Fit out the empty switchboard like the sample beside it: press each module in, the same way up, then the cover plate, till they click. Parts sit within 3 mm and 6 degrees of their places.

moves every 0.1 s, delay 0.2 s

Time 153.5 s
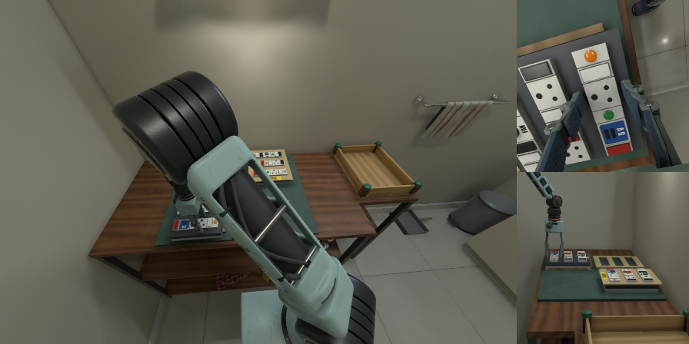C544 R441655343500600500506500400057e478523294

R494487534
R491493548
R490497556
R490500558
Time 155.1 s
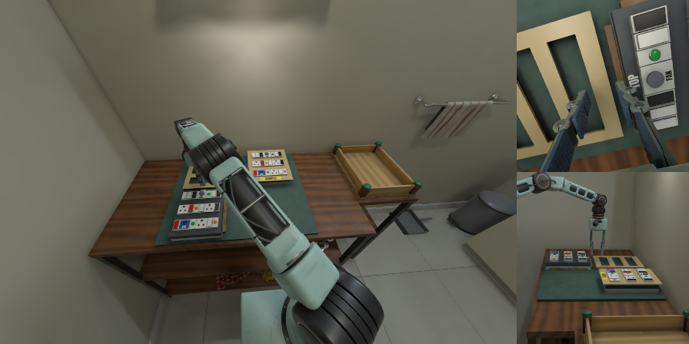C544 R430652400500600500507500400041e474561328

R500513503
R500518502
R500519500
R500515500
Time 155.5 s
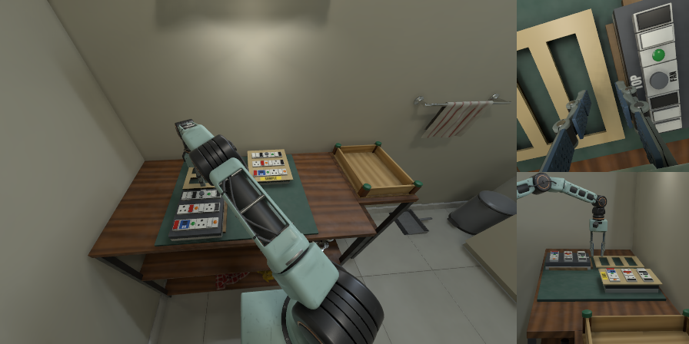C544 R430655401500600500507500400041e474563329

R500512500
hold
R500502500
hold
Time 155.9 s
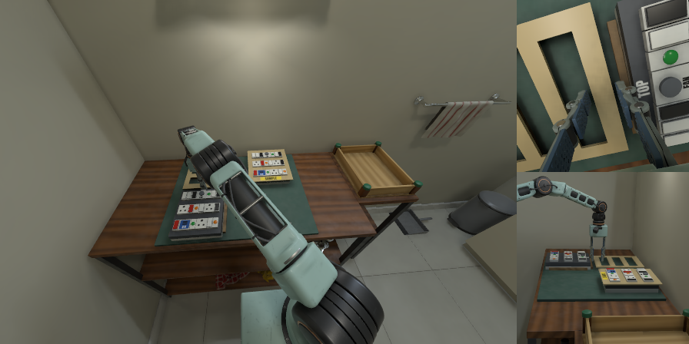C544 R430662401500600500507500400041e474567329

R500500500500500500477
hold
hold
hold
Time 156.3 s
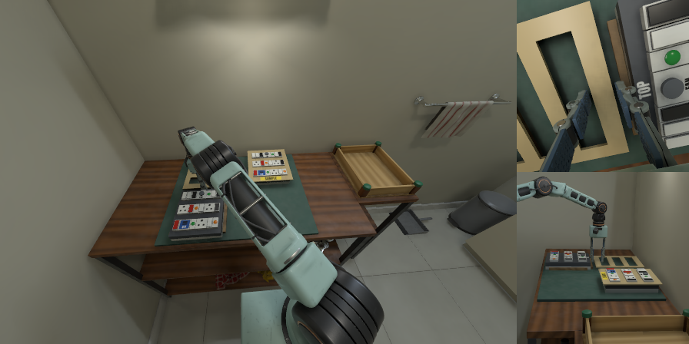C544 R430662401500600500507500400037e474567330

hold
hold
R500498500
R500488500
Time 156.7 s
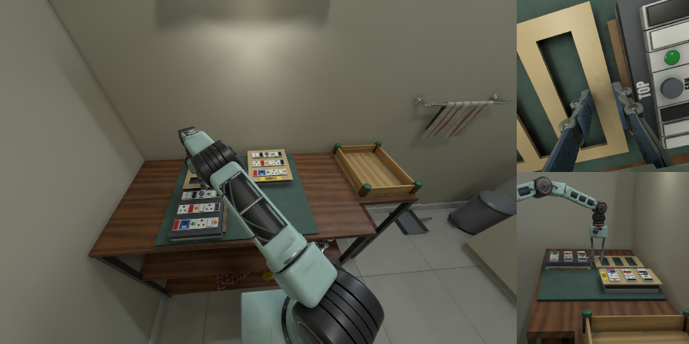C544 R430662401500600500507500400031e474567329

R500476500
R501466493
R501464483
R502472470
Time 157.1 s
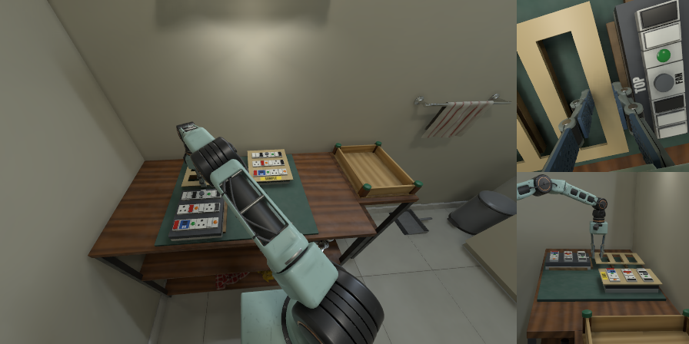C544 R431656401500600500507500400030e474565329

R503486460
R503496454499500500500
R504498453498500499500
R504499453
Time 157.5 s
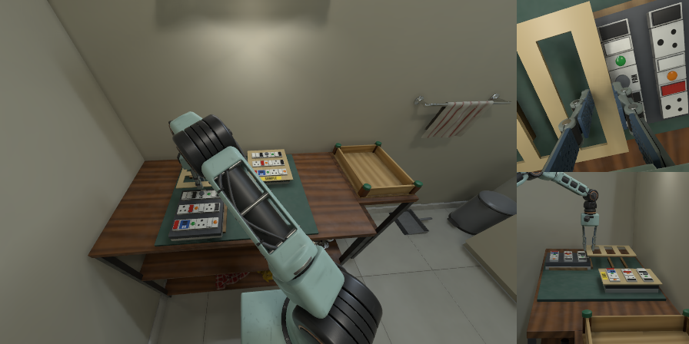C544 R431646387500600500507500400030e474546319

R504499453499500500500
R504499453499500500500
R504499454
R503500454498500499500
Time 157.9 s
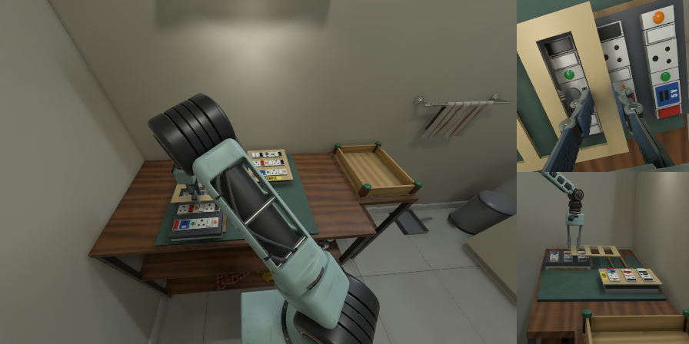C544 R433646366500600498507498400030e476533307

R504499453
R504500455
R504501457499499500500
R503503467
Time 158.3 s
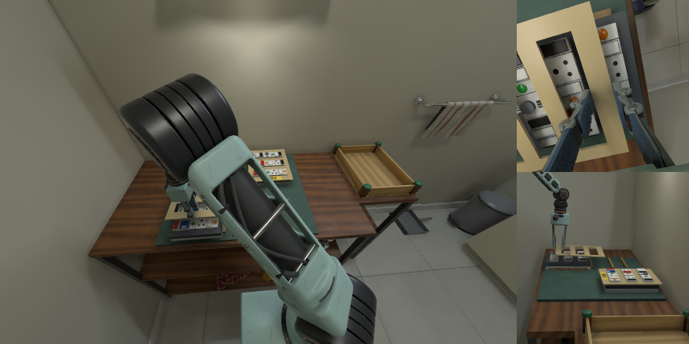C544 R435646346500600496506496400030e478524296

R502505478
R500505490
R500504497
R500503501
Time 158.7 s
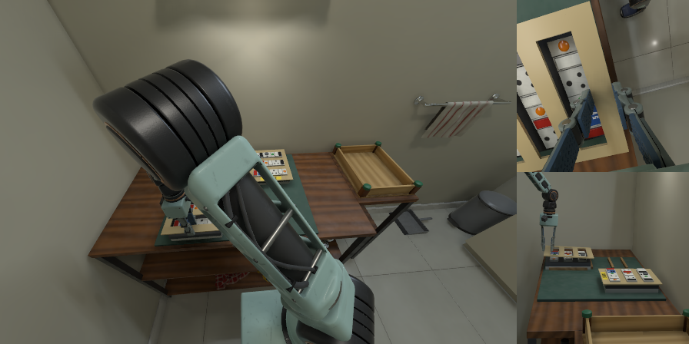C544 R436648333500600495507495400030e480519289

R500503501
hold
hold
hold
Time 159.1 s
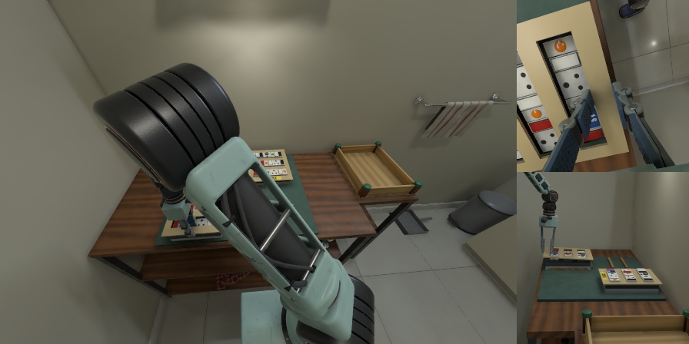C544 R436650333500600495507495400030e479520290

R500501501501501500500
R499502501502501500500
R499503500
R500504500
R500505500
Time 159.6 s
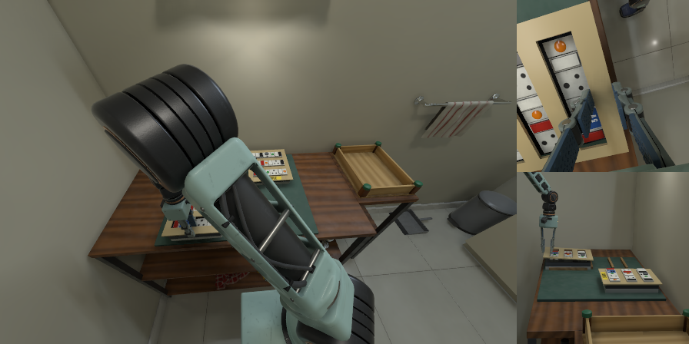C544 R436650333500600496506496400030e479520290

R500505500
R500504499
R500504499499500499500
hold
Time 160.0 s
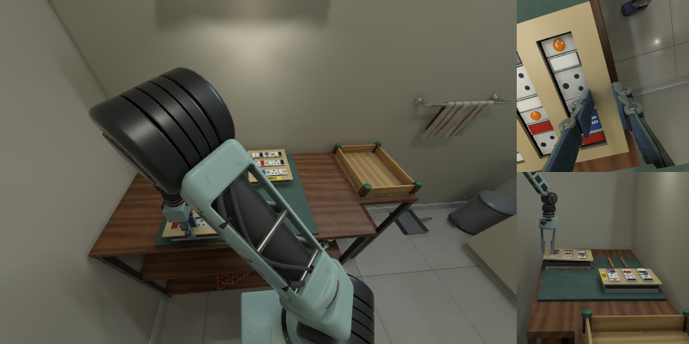C544 R435652333500600497506497400030e478521290

hold
hold
R501497500
R501493500
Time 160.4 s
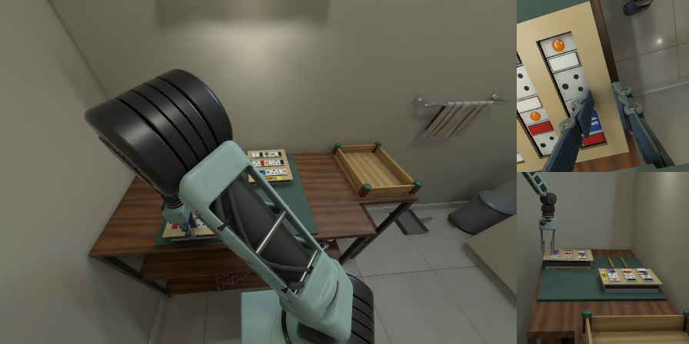C544 R435653333500600498506498400030e477521289

R500492500
R500493500
hold
hold
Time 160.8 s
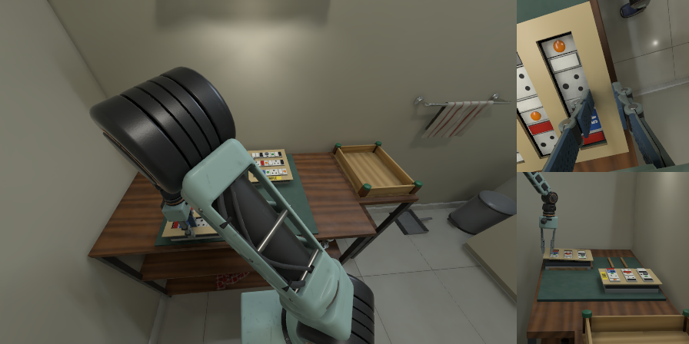C544 R436651333501600495506495400030e478521290

R499500500
hold
hold
hold
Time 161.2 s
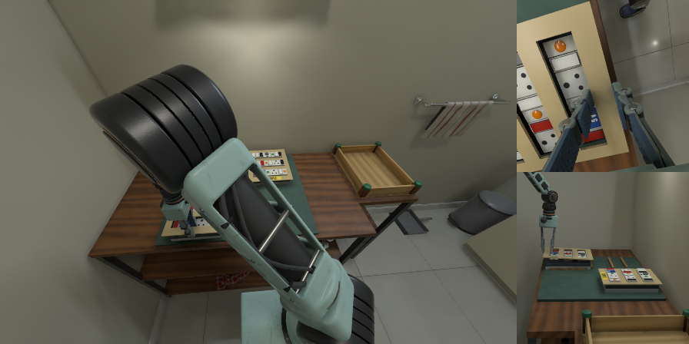C544 R436650333501600495506495400030e479520289

R500500500
R500501500
R500503500
R500504500
R500504500
R500504500
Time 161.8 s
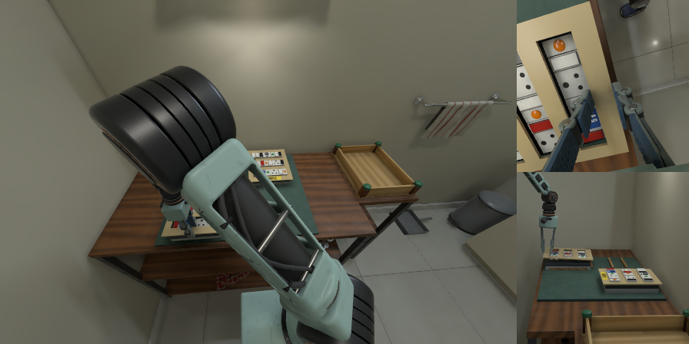C544 R435651333501600496506495400030e478521290

R500505500
R500504500
hold
hold
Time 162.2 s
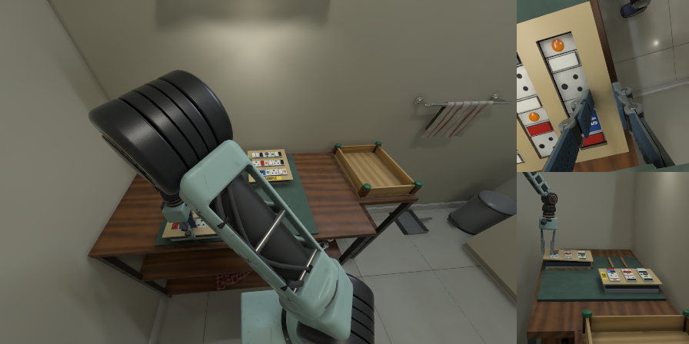C544 R435653333501600496506496400030e477522290

R500501500500500500510
R500499501500500500508
R500493505
R499488513500500500523
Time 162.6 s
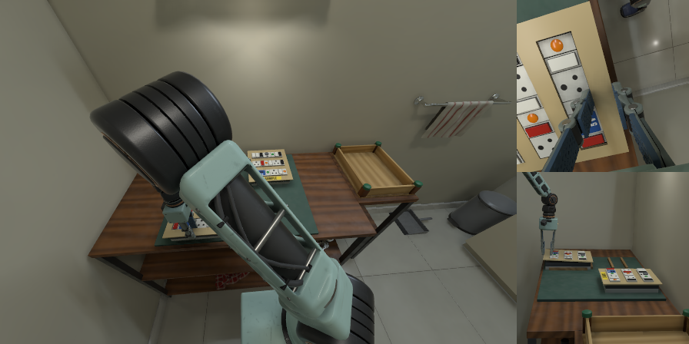C544 R435653333501600496506495400032e477522291

R499490527501500500500
R498496540502500500500
R497500548502500500500
R497502549502500501500
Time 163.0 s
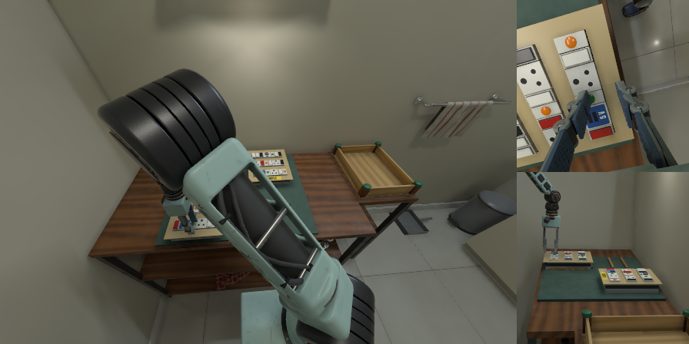C544 R435649339501600496507496400045e478522292

R498506539502500501500
R498511524
R498513510
R499512503
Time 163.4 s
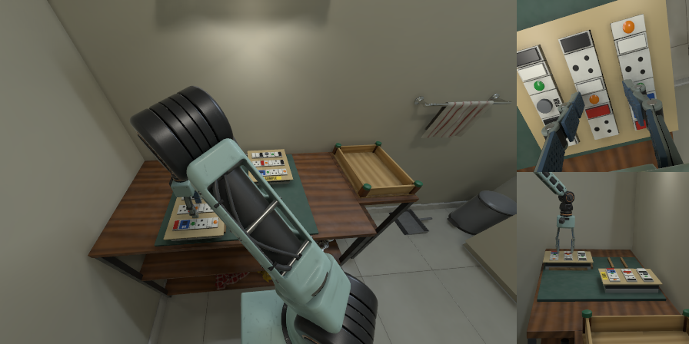C544 R434650358500600499507499400062e475529302

R500511500
R501512499
R501515498
R501519499
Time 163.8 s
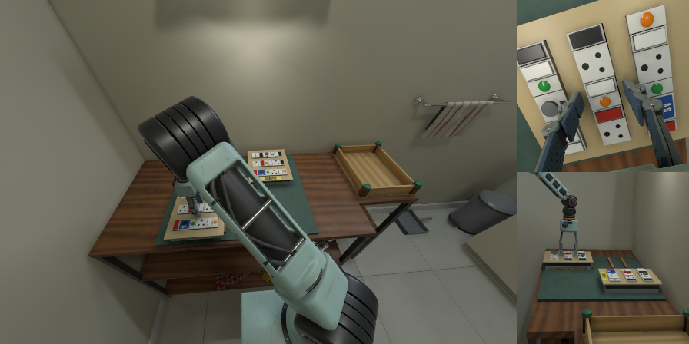C544 R433655362500600500507500400062e473533305

R501520499
R500518499
R501512498
R501506498
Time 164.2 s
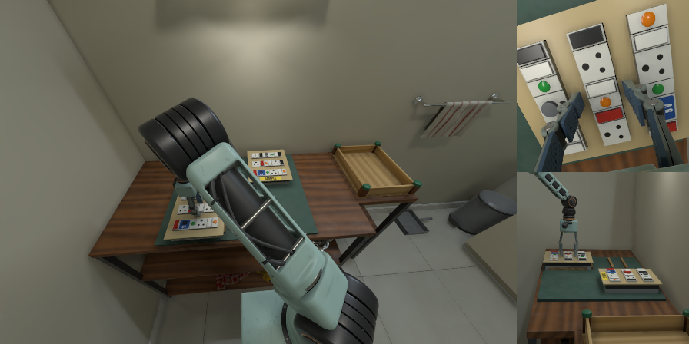C544 R433656362499600500507500400063e472534306

R501505498
hold
hold
R500500499500500499505
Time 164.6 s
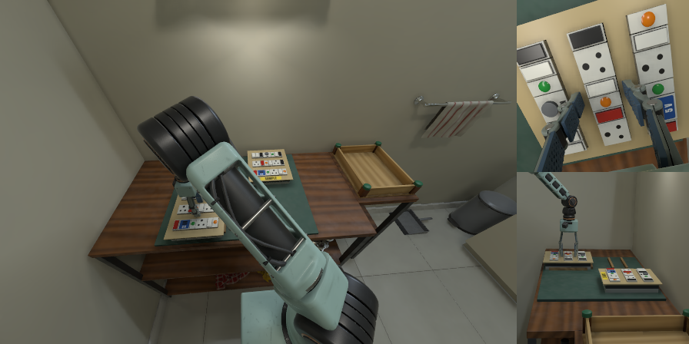C544 R433655362500600500507500400062e473533305

R500494499500500499540
R500481498500500500540
R501467495500500500540
R501456488500500500540
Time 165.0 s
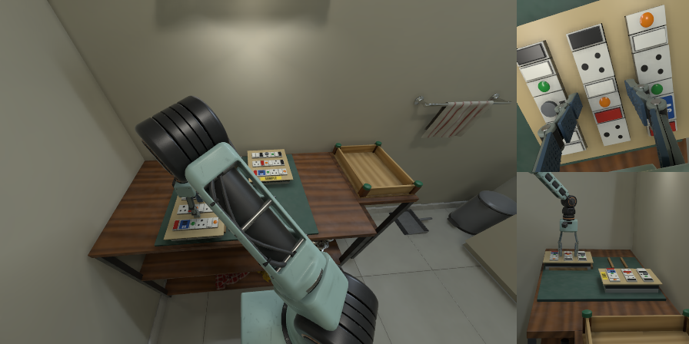C544 R434654361501600500507500400074e474532304

R501452480500500500537
R502459478
R501471482
R501485490
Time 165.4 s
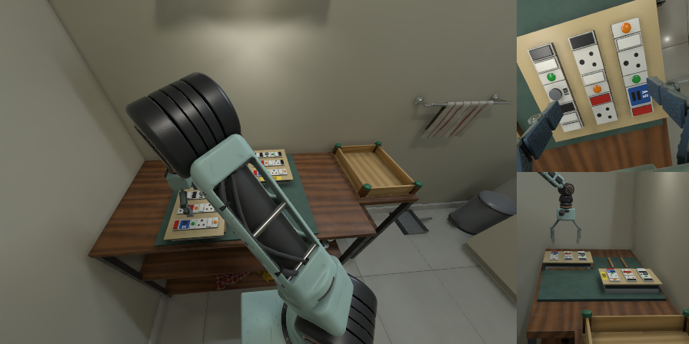C544 R434637356500600500507500400129e480522296

hold
hold
hold
hold
